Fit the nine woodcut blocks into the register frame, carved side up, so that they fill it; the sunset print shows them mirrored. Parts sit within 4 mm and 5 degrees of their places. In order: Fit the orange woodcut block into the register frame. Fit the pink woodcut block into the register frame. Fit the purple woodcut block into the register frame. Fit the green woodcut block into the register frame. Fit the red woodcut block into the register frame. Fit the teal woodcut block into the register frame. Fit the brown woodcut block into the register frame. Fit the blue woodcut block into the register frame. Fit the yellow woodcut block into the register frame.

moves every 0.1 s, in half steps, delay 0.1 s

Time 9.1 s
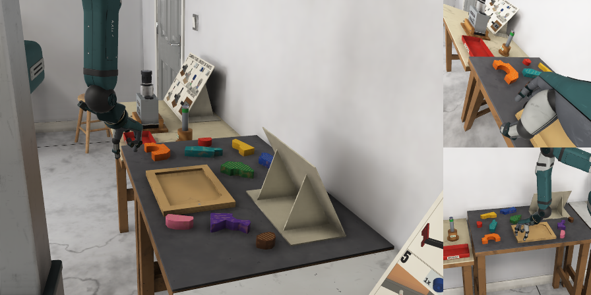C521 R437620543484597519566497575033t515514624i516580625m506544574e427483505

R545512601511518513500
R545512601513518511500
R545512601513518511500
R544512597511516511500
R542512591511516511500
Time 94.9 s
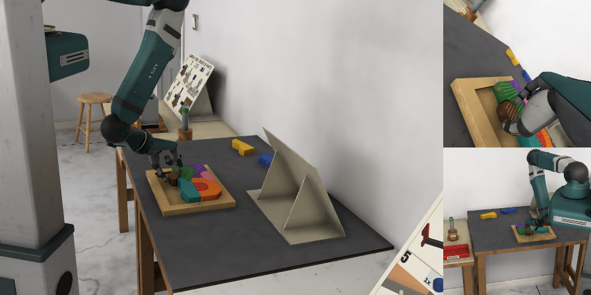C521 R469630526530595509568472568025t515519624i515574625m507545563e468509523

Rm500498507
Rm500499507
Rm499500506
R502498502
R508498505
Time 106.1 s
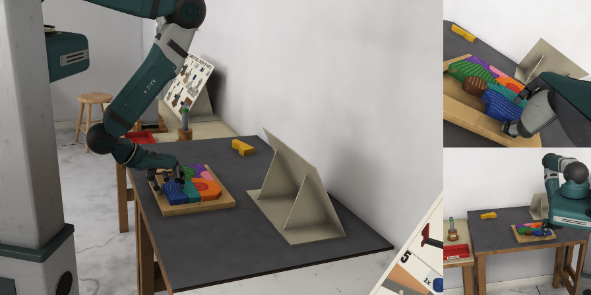C521 R470630504524595522595472517030t515516625i515577626m506544566e479516501

Ri500500499m500500506
Rt500501500m500500505
R500498500
hold
Rm500500501
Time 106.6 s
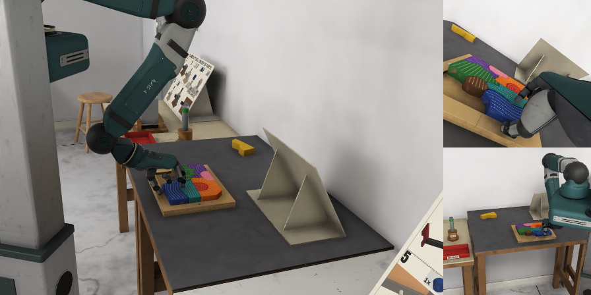C521 R470630504524595522595472517028t515516625i515577625m506543573e479516501

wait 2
R502484504t500495500i500505501
R507468511500496502500
R519464532498492504500i500504500
R531470556498486504500
R543480579496482504500
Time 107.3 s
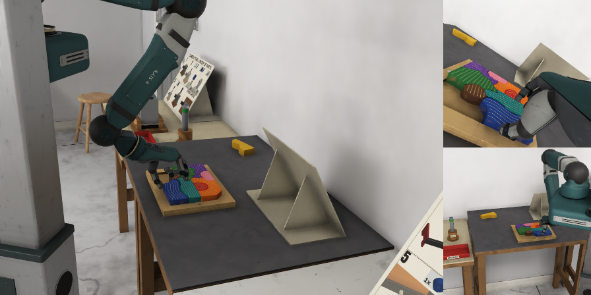C521 R473625508521595522594474521035t515512625i515581625m506543574e478505506

R550488592497480506500
R555492600495480508500
R557492603495482506500
R557494603495484506500
R555498602495484506500
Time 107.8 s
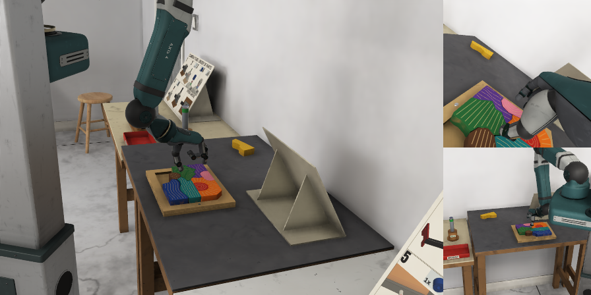C521 R485622529513597522591480536036t515512625i515582625m506543574e472492516

R555498602495486506500
R555500604495488506500
R557500603495488506500
R555500602495490506500
R555500602497490506500
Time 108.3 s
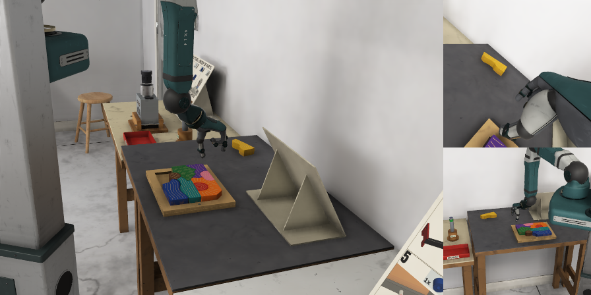C521 R501623558504598517586488549036t515512625i515582625m506543574e465488524

R555502602497492506500
R555502604494492505500
R555504600494492505500
R552504596494492505500
R548506588496494504500
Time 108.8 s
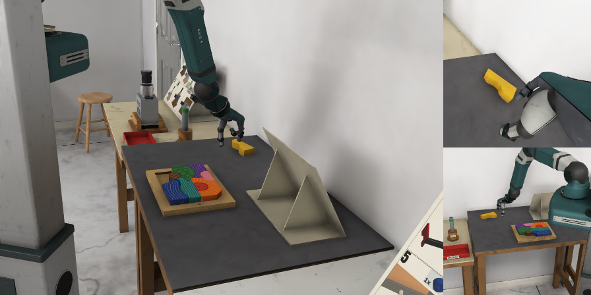C521 R515624584497599512583496556036t515512625i515582625m506543574e462498530

R541506575496496504500
R533508561498496502500
R524512542498498500500
R516516527500498500500
R509512511500500500500
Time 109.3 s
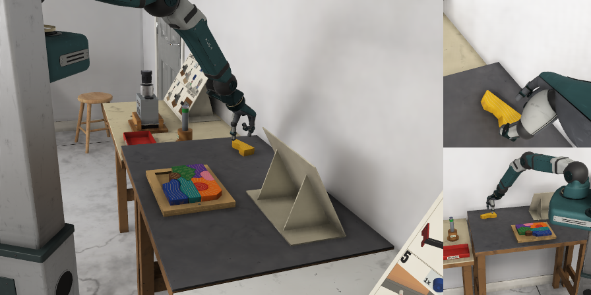C521 R524626601493599508581500559036t515512625i515582625m506543574e460515531

R502506504
hold
hold
R500510498t500506500i500495500
R500518498
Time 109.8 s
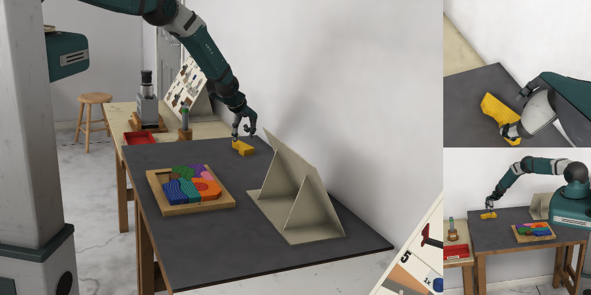C521 R524627602493599509581500559035t515512625i515582625m506543574e460517531

R500526498i500495500
R502526500t500504499i500495500
R500526500t500504499i500495500
R500518500t500504500i500495500
R498510502t500503500i500495500
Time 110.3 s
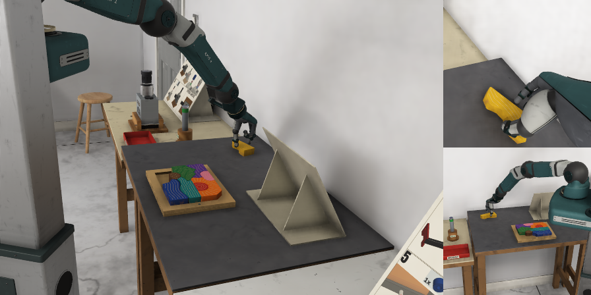C521 R524633601493599509581500559023t515520624i515573625m506543574e458525530

R498506500t500503500i500496500
Rt500504500i500495500
Ri500495500
R502500500t500504500i500495500
Rt500504500i500495500
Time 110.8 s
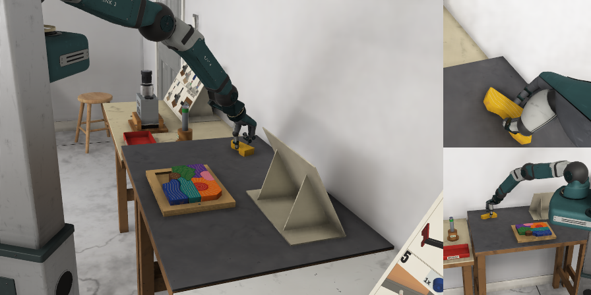C521 R524635602493599509581500559016t515524624i515568625m506543574e458526530

Rt500501500i500498500
Rt500503499i501496499m500500498
R500500498502502500500m500500497
R500500498508512505500t500506499i500495499m500500497
R502500496515524511500m500500497
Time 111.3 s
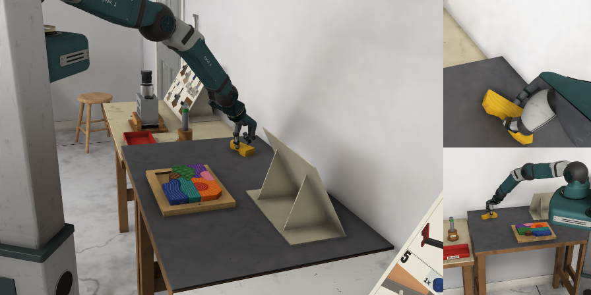C521 R524635601493599510582500558014t515525624i516565625m506543572e458526530

R501502494523534514500
R501502494529540514500m500500498
R499502494533540513500
R499502492533538511500
R499502494531530509500
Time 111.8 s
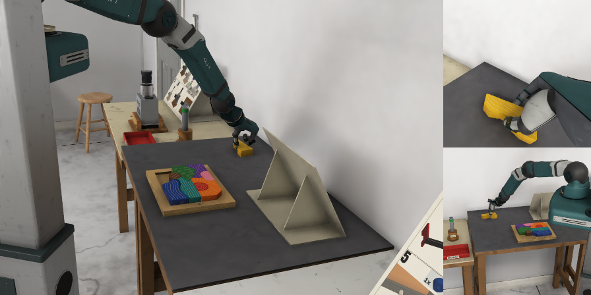C521 R524635601489591539597500526014t515526624i515566626m506543569e460523529

R500502496525524506500
R500502496514512503500
hold
R498500500
R500500500500500500500
R500498500
R500482500i501494498m500500499
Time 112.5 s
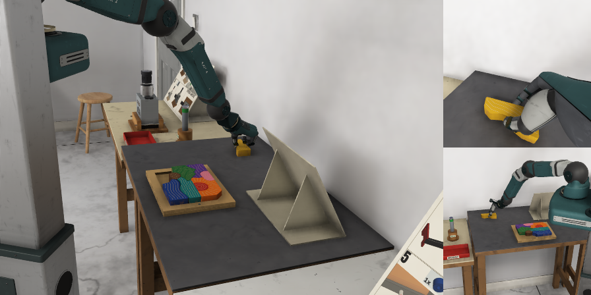C521 R524635601492586551599500515014t515526624i515566626m506543569e460523529

R498462498496498498500t501506499i501493498
R487444489486488497500m500501498
R476438476473476494500t501507499
R463444465459462491500
R454458458451450492500t501508498i501492498m500500498
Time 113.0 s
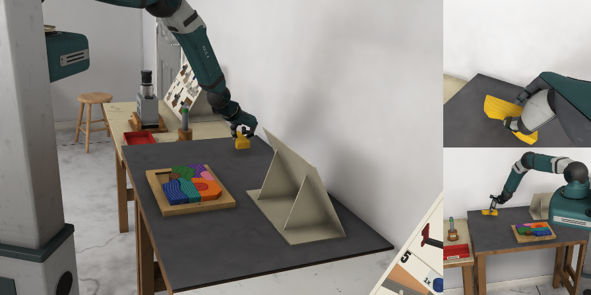C521 R521623597490592538596499527014t515526625i515565625m506544567e462503531

R448472454447442493500t501509498i502491498
R446480454449440494500t501510498i502490498m500500497
R446484454451438496500t501511497i502489497
R446488452454434498500t500513497i501488497m500501498
R446492450456432500500t501512497
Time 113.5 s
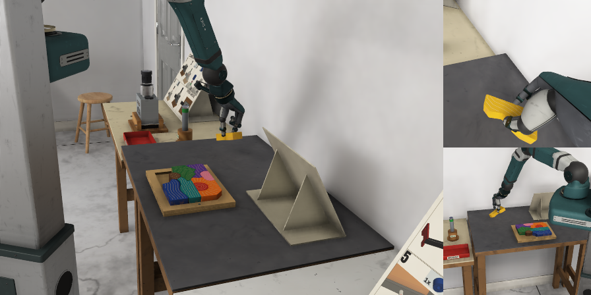C521 R508617583489599490571514569013t516526624i516565625m507544563e459488531

R446494450458432502500
R446496450460432505500i502487496
R444498451462430507500
R443500449467428509500
R445500447469428511500
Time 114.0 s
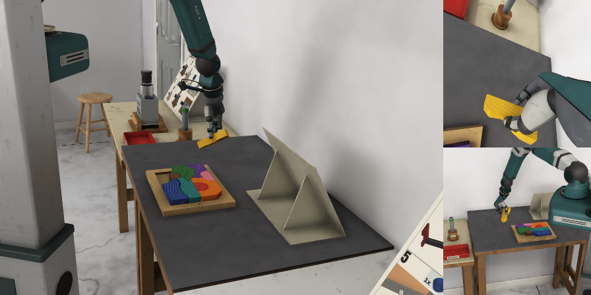C521 R495616569505589455521543588014t516526624i515565625m507545563e456481532

R445500445471428513500
R445500445473428516500
R445502443475428518500
R445504443478428520500
R445504441480428524500
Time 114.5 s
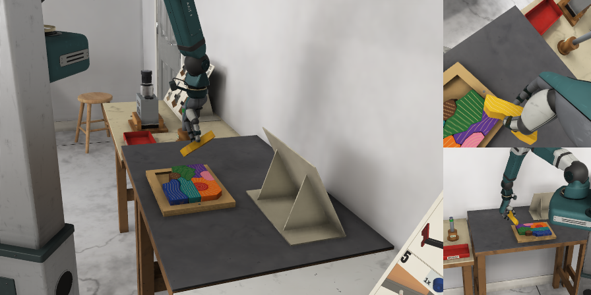C521 R483616555526580446467560573014t516526624i515565625m507545563e454479533

R447502440482428526500
R447502438484428527500
R447504438487430531500
R449508440489434533500
R453510444491440533500
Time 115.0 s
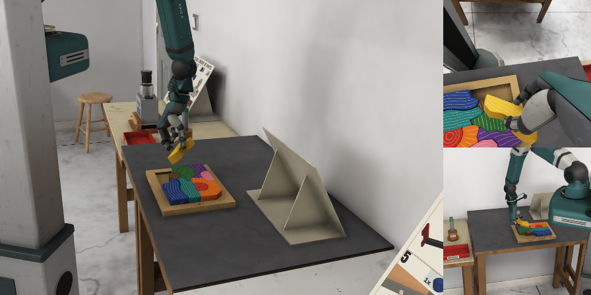C521 R468617538540581458417552521014t516526624i515565625m507545563e452478534

R460514451495448531500t500510498i501490498
R468516459496458526500t500509498i501491498
R480524474498472518500t500506499i501494499
R487528485499486510500m500499502
R494518495498494504500
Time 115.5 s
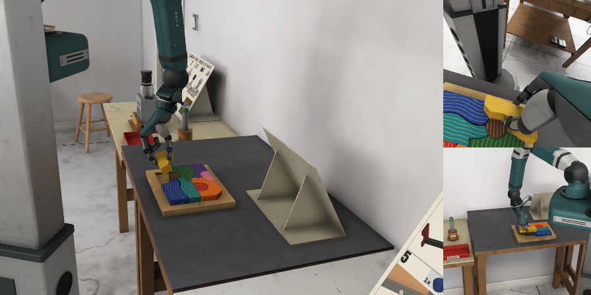C521 R460622528535589470406532485014t515526624i515565626m507545563e454483535

R498506498m500499502
hold
hold
R500506500502498500500
R500514500
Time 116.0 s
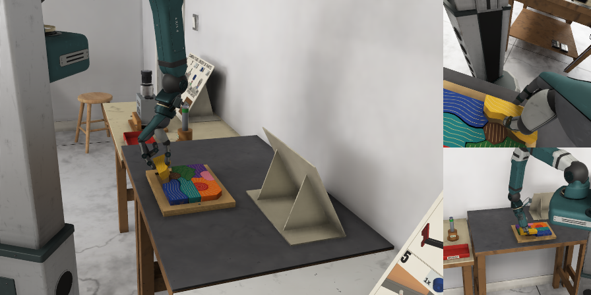C521 R459624528534589470406531484014t515526624i515565626m507544565e454484535

R500518498502498500500
R500518498
R500516498
R502512498
R502510498
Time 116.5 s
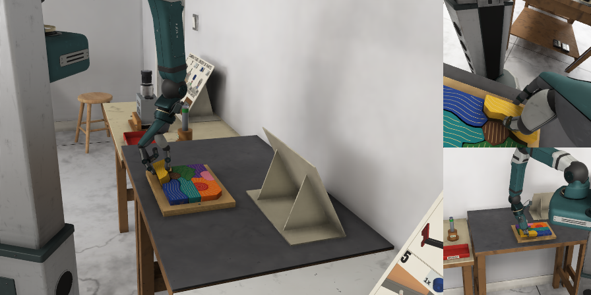C521 R460628528535589471406531483014t515526624i515565626m507544565e455488535

R504508498
R504508498502500500500
R502508500
R500508500
R500506500m500500501
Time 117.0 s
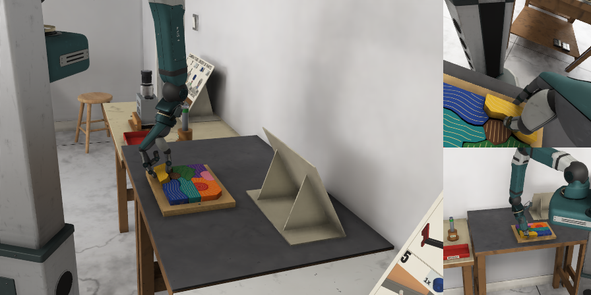C521 R460630527535590472406531483013t515526624i515565626m507544565e455490535

R500504500
R500502502
hold
R498500500
hold
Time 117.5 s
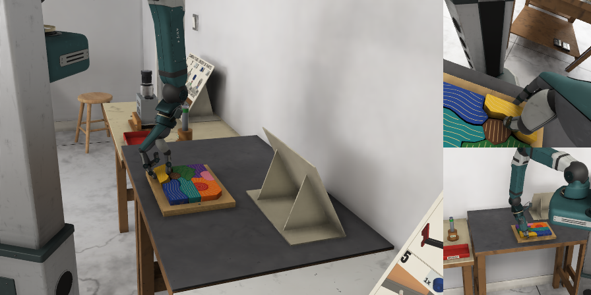C521 R460631528535590472406531483014t515526624i515565626m507544565e455490535

hold
hold
Rt501503499i500497499
Rt501500500i500499500
Rt500498500i500502500
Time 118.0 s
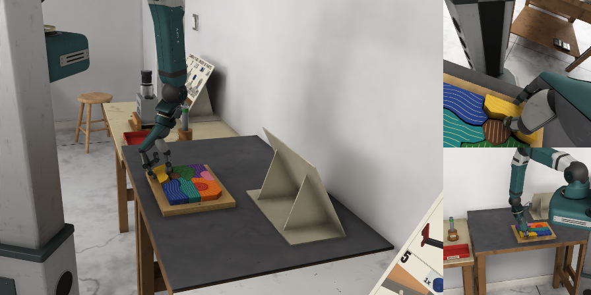C521 R460631528535589472406531483015t515525624i515566626m507544566e455490536

Rt500496500i500504500
Rt500493500i500508500m500500502
Ri500506500m500498504
Rt500499500m500500506
Rm500500506
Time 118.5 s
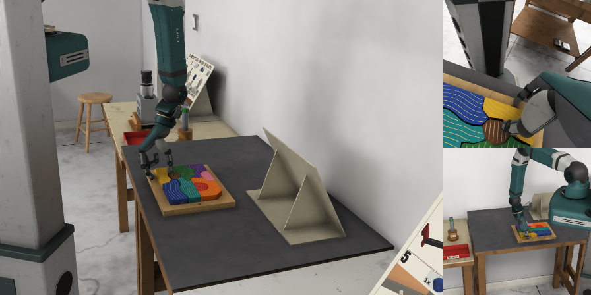C521 R460631528535589472406531483024t515519624i515573626m507543570e455490535

Rt500502500i500500499
hold
R500498500
Rm500500501
hold
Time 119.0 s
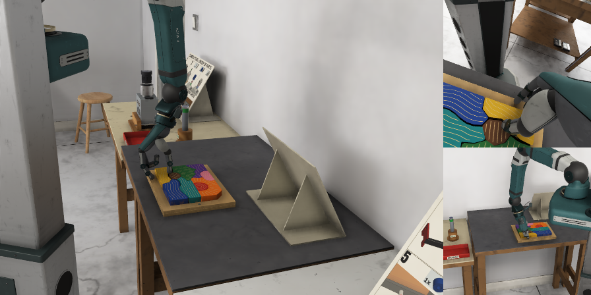C521 R460631528535590472406531483022t515521625i515573625m507543574e455490535

hold
R500486500t500488500i500512501
R498468500
R498448498
R496436496
R491422493498500502500
